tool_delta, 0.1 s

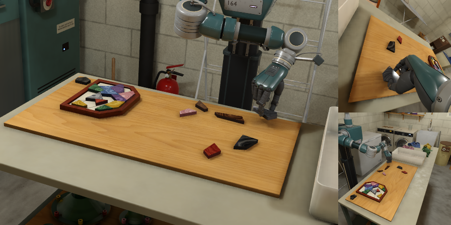R 336 600 1317, 0 100 -1, -73 -1 -68, 21, tips 15 22 124, 15 73 125, 6 43 68, -10 41 61, -21 40 54. Base. Camera 656, 3 43 90, 100 -7 0

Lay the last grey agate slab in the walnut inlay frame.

R481510485500500511485t500505499i501496499m500500500r500500500l500500500 B500500500
